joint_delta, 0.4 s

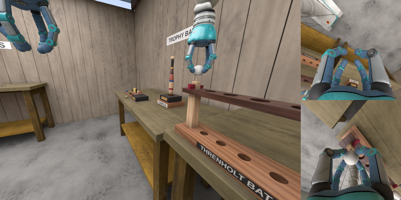R joints 117 62 -105 89 -60 80 27, 507 -258 243, 1 1 -100, -97 -26 -1, 32, tips 0 -22 123, 24 0 122, 0 24 123, -22 0 122. L joints 104 55 -72 94 -71 98 154, 465 171 289, 3 -1 -100, -1 100 -1, 28, tips 0 20 123, 21 0 123, 0 -21 123, -21 0 123. Torso joints 397. Base. Head -12 15. Camera 169 -20 238, 94 -20 -26, -21 -98 0

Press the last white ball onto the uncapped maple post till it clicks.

R492498499498495492498485t500506497i492500497m500491496r507500497 L500500500500500500500501t500500501i500500500m500500500r500500500 B500500500
